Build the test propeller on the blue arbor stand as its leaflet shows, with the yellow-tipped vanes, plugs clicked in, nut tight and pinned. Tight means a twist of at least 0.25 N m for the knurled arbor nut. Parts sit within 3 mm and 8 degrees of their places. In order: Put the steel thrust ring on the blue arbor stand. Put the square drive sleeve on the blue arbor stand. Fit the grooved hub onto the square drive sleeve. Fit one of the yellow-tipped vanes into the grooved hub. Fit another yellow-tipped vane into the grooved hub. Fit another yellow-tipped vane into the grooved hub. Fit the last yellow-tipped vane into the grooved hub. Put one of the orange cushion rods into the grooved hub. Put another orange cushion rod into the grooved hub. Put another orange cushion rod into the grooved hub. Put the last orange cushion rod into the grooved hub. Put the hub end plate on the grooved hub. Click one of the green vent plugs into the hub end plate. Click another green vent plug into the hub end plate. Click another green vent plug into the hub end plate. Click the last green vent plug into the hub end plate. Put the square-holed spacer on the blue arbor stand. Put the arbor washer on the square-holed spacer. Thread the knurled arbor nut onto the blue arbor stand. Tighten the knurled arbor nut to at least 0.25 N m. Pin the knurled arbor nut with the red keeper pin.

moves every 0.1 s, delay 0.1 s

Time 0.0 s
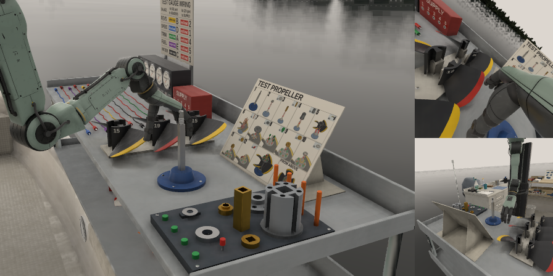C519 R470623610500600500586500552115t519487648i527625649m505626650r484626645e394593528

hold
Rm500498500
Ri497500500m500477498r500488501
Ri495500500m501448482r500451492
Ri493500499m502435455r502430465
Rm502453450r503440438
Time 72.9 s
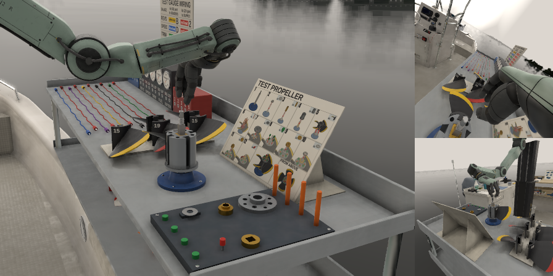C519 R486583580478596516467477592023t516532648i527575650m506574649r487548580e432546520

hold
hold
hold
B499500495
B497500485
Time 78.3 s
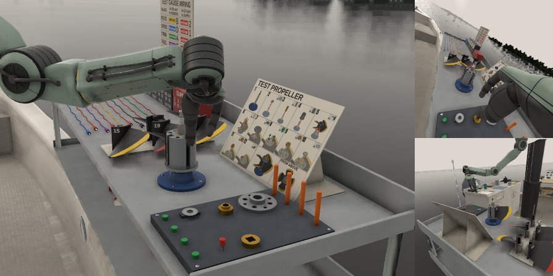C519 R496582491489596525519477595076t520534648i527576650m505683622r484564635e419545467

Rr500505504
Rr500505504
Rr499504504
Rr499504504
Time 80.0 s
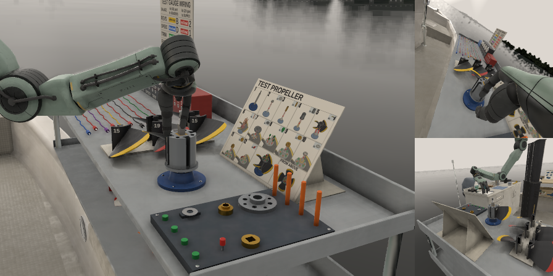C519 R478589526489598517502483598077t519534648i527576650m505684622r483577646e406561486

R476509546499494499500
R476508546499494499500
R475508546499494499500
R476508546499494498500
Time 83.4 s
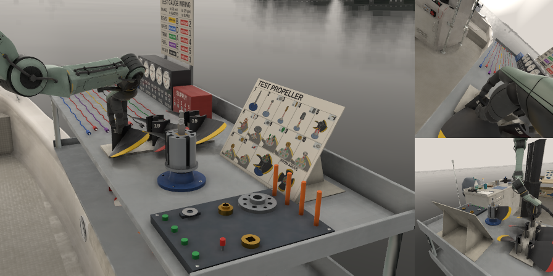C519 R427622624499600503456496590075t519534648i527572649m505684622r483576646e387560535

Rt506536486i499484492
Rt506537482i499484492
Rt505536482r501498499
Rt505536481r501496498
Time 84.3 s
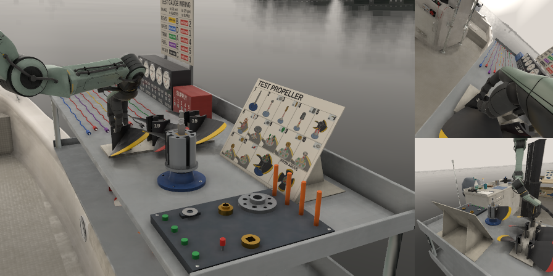C519 R427623624499600503457497590060t522548647i529571648m505684622r484573645e387560534

R499492501t504534482r499499501
R499485501t503534482r499498501
R499478501t502534482
R498473500t501534482r500494500
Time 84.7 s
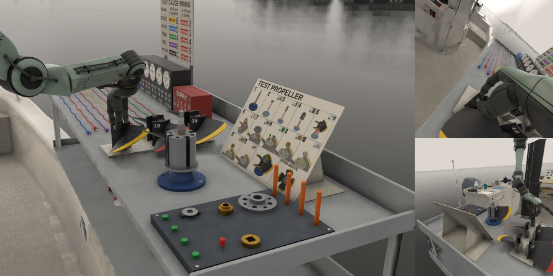C519 R427619624499600503457497590060t522548647i529571648m505684622r483575647e387560534

R498470500r501492498
R499470500t500535482r501490496
R500470499
R502468498500500501500
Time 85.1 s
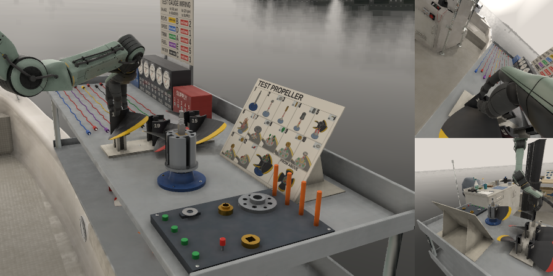C519 R427606624499600504457496590060t522548647i529571648m505684622r484574647e386560534

R508462491502500502500
R515456483504500502500
R521455476505500503500
R524456472506499503500
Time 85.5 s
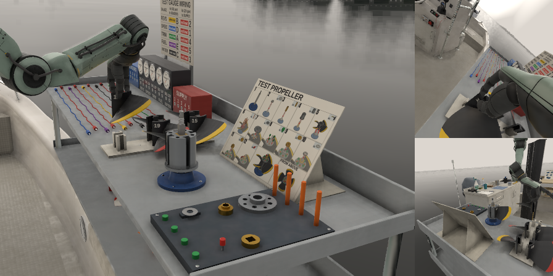C519 R431589619497600508457491590060t522548647i529571648m505684622r484574646e390559533

R525457471506499503500
R525457472506500504500
R526457472506500504500
R527459470505500503500
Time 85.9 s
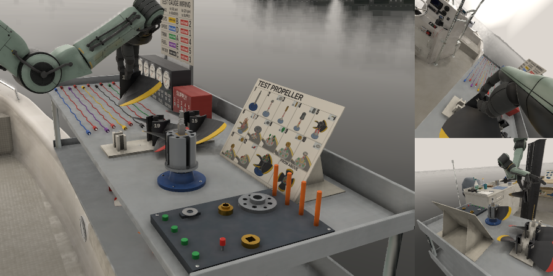C519 R442570607492598518457480588060t522548647i529571648m505684622r484574646e398556528

R529464467504500501500
R531471464504500499500
R533479461503500497500
R535487460501500495500
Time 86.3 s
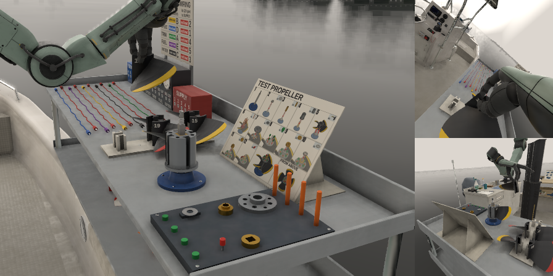C519 R455556593491596526457473586060t522548647i529571648m505684622r484574646e409550522

R535494459499500493500
R535498459499501492500
R536499459499501492500
R535501459498501493500
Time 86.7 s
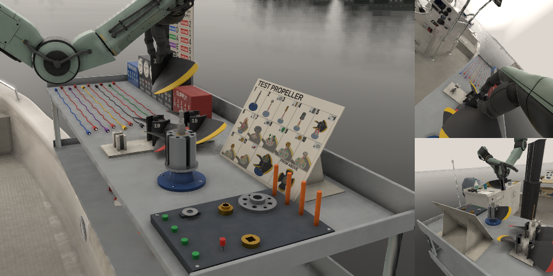C519 R471554575502597526455478587060t522548647i529571648m505684622r484574646e416546513

R534508461496501494500
R531519465493500496500
R522533477489500501500
R512545491487500505500
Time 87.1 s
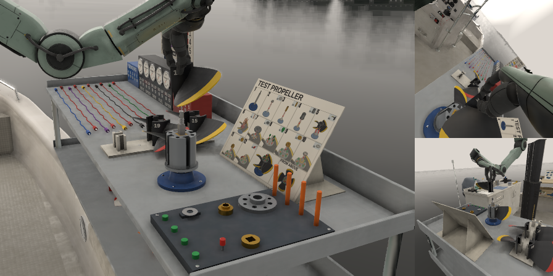C519 R485560558507598519454487588060t522548647i529571648m505684622r484574646e422541506

R504549500488500506500
R500544502491500505500
R499531502495500502500
R499518500
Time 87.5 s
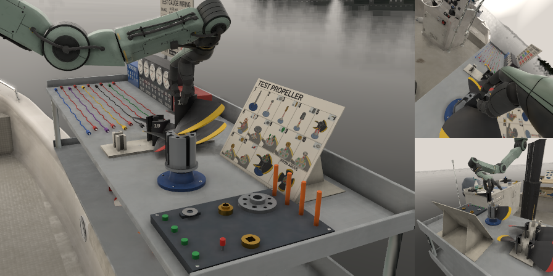C519 R487581557498600504455496589060t522548647i529571648m505684622r484574646e424537508

R499508499
R500502500
hold
hold
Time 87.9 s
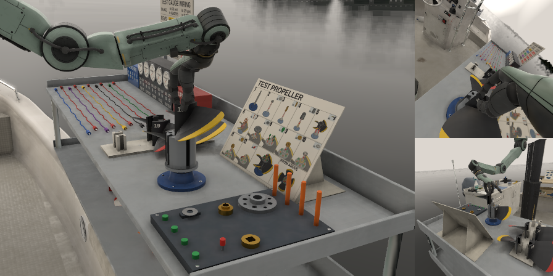C519 R487584557499600503455496589060t522548647i529571648m505684622r484574646e424538508

hold
hold
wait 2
R501501501498498499500
R502503502497497499500
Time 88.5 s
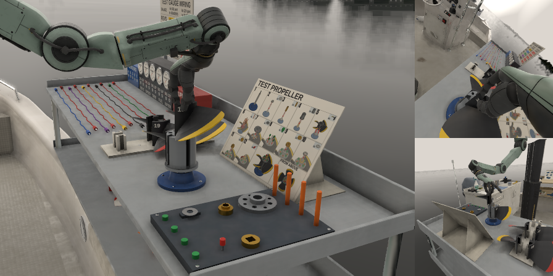C519 R487584557499600503455497589060t522548647i529571648m505684622r484574646e424538508

R502505502
R501507500
R500507499
R499505499
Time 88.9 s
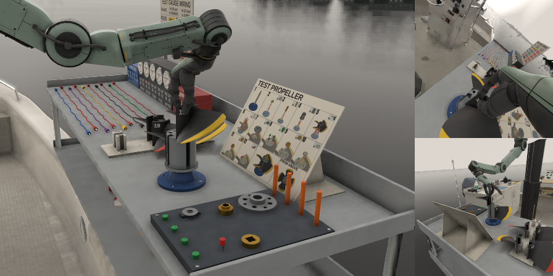C519 R488587558499600501452499588060t522548647i529571648m505684622r484574646e425536510

hold
R500500500
R500500500
hold
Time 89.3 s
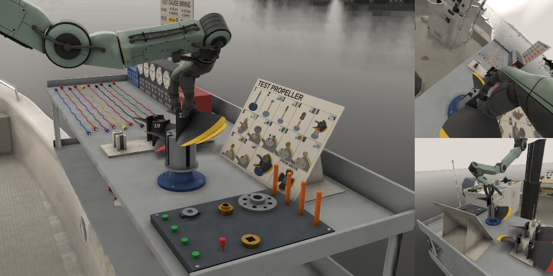C519 R488588557500600501453499588060t522548647i529571648m505684622r484573646e425536510

hold
hold
R500504500
R500511500
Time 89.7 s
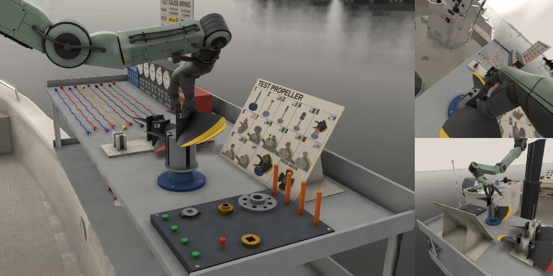C519 R488589557500600501453499588060t522548647i529571648m505684622r484573646e425536510

R499519500
R500524500
R500525500
R500523500
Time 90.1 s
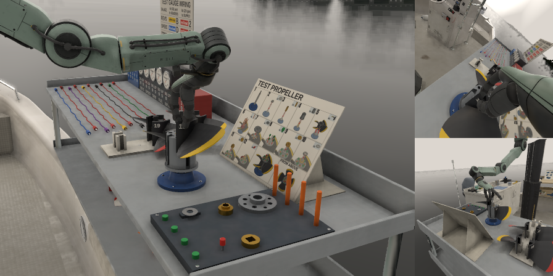C519 R488598557499600501452499588060t522548647i529571648m505684622r484573646e425536510

R499517500
R500510500
R500504500
hold
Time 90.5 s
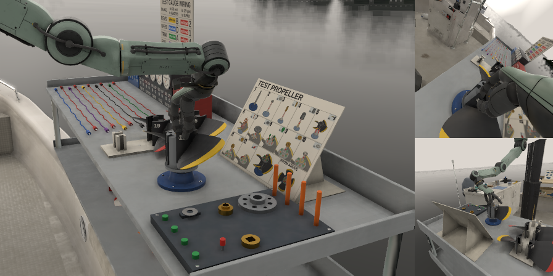C519 R488605557499600501453499588060t522548647i529571648m505684622r484573646e425535510

R500499499
hold
R500499500
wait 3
Rt498491499i500508500r500503500
Rt498485498r500504500
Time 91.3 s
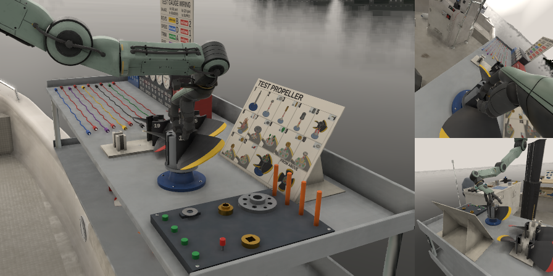C519 R488605557499600501453499588060t522548647i529571648m505684622r484573646e425535510

Rt498487497i499508499r500505500
Rt499486499i500508499r500502500
Rt500497502i499500501
R500501500t500501503i499494501r500499499
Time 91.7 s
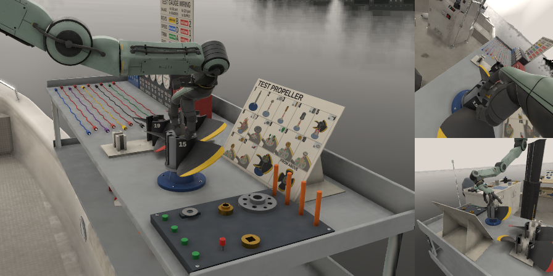C519 R488605557500600501453499588078t520534645i529579647m505684622r484578646e425535510

Rt500505503
Ri499495501
Rt500502501
Ri500501502
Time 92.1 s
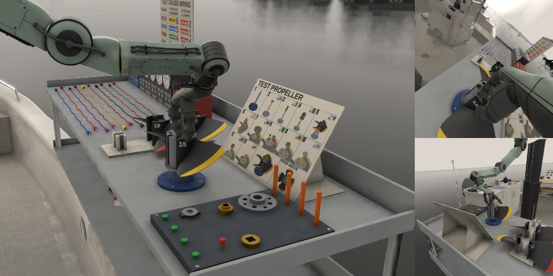C519 R488605557500600501453499588074t520536648i528574648m505684622r484577645e425535510

hold
Ri500502502
R500500500i499503502
R499495500
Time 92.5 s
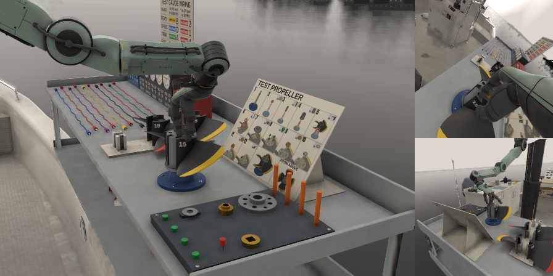C519 R488605557500600501453499588073t520536649i527574650m505684622r484577645e425535510

R499488500i499504501
R500476500i500500499
R500467500i501498498
R500462499i501498499
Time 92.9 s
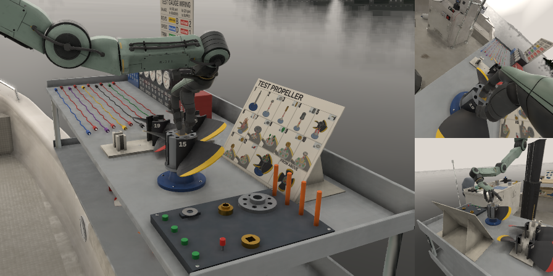C519 R488597558500600501453499588075t520536649i527577651m505684622r484577645e424537510

R499463499
R500472500
R500483500
R500492500
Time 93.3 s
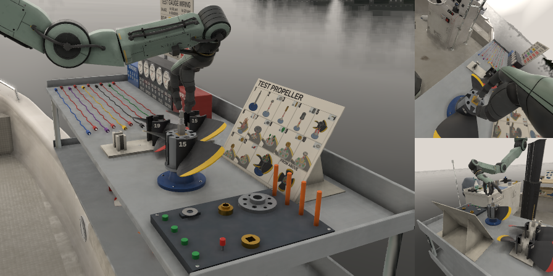C519 R488583557500600501453499588074t520536649i527575650m505684622r484577645e425536510

hold
hold
hold
B500500504
B500500512
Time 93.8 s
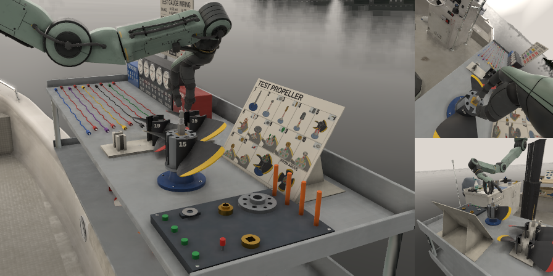C519 R488582557500600501453499588074t520536649i527575650m505684622r484577645e425536510

B500500521
R499500502 B500500529
B500500536
B500500543
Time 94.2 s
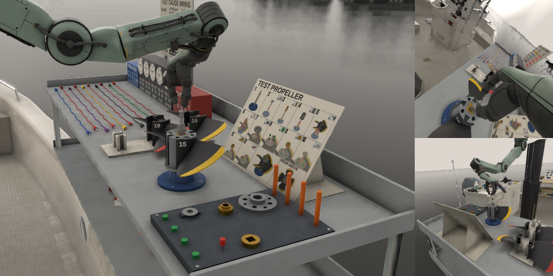C519 R484582567500600501448499585074t520536649i527575650m505684622r484577645e424536516

B500500549
B500500554
R500500501 B500500558
B500500562
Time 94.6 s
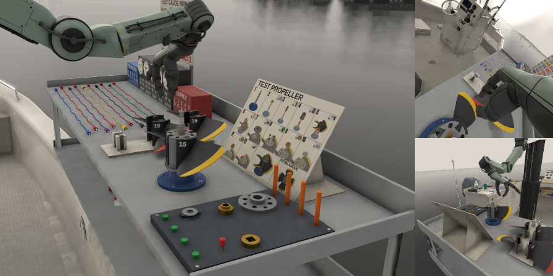C519 R471582590499600501436499577074t520536649i527575650m505684622r484577645e419536530

B500500565
R499499500 B500500566
B500500566
B500500565
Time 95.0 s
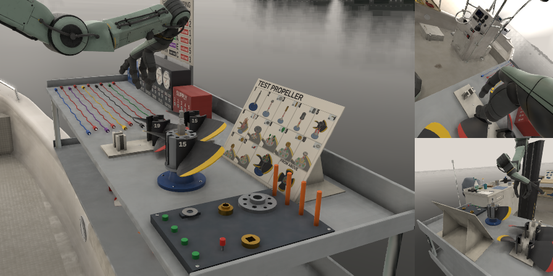C519 R449582617499600500422499563074t520536649i527575650m505684622r484577645e410536549

B500500563
B500500560
B500500556
B500500551
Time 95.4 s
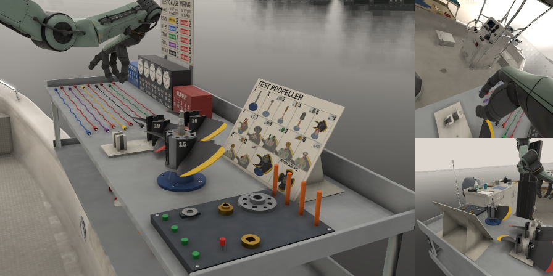C519 R423582639499600500411499546074t520536649i527575650m505684622r484577645e398536565

B500500545
R501500499 B500500538
B500500531
B500500523
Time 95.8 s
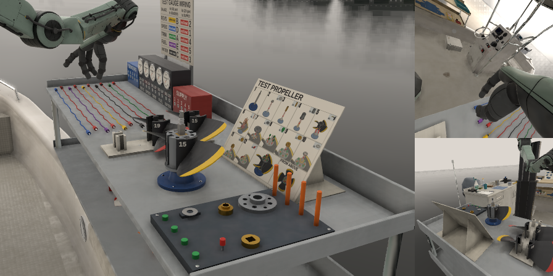C519 R401582652500600500406500533074t520536649i527575650m505684622r484577645e387536574

B500500515
R502500499 B500500507
B505500502
B514500499
